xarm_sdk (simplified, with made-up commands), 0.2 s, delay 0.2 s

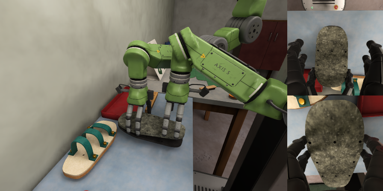R 424 104 858, -4 0 -100, -6 -100 0, 110, tips 18 -63 147, 18 63 147, -18 65 147, -18 -65 147. L 295 120 901, 0 -1 -100, 3 100 -1, 126, tips 19 74 147, 18 -74 146, -18 -74 146, -18 74 147. Base. Camera 285 569 1224, 23 -85 -47, -96 -27 2
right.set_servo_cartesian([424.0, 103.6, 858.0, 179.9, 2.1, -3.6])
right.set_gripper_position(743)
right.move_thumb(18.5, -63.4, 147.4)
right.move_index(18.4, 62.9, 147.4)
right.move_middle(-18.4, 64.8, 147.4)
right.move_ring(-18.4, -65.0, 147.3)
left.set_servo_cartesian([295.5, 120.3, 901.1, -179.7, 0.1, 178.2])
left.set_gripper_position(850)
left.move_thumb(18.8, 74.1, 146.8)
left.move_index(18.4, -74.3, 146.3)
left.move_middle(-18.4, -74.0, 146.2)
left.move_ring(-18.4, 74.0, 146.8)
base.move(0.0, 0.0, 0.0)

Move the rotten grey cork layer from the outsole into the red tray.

right.set_servo_cartesian([450.0, 25.0, 868.7, 179.1, 2.5, -16.6])
right.set_gripper_position(644)
right.move_thumb(18.3, -33.0, 148.4)
right.move_index(19.4, 13.6, 145.3)
right.move_middle(-17.4, 16.2, 146.4)
right.move_ring(-17.4, -16.7, 146.2)
left.set_servo_cartesian([295.5, 119.9, 901.6, -179.8, 0.1, 178.2])
left.move_thumb(18.8, 74.9, 146.4)
left.move_index(18.4, -74.2, 146.4)
left.move_middle(-18.4, -74.2, 146.0)
left.move_ring(-18.4, 74.7, 146.1)
base.move(0.1, -0.2, 0.0)
